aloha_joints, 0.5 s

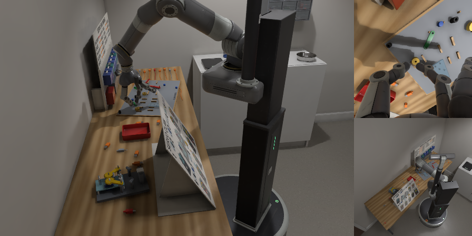R joints -67 53 -50 106 32 56 75, 526 234 931, -1 -8 -100, -11 -99 8, 14, tips 0 -20 176, 30 124 157, 0 18 178, -30 122 159. Torso joints 850. Base. Camera -486 1220 1611, 52 -70 -50, -81 -58 -4
[-1.161, 0.921, -0.865, 1.845, 0.566, 0.981, 1.302, 0.09, 0.000, -0.020, 0.176, 0.030, 0.124, 0.157, 0.000, 0.018, 0.178, -0.030, 0.122, 0.159, 0.850, 0.000, 0.000, 0.000]

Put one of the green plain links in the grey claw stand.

[-1.053, 0.968, -0.883, 1.793, 0.581, 1.035, 1.344, 0.10, 0.000, -0.020, 0.176, 0.030, 0.124, 0.158, 0.000, 0.017, 0.179, -0.030, 0.126, 0.156, 0.850, 0.000, 0.000, 0.000]
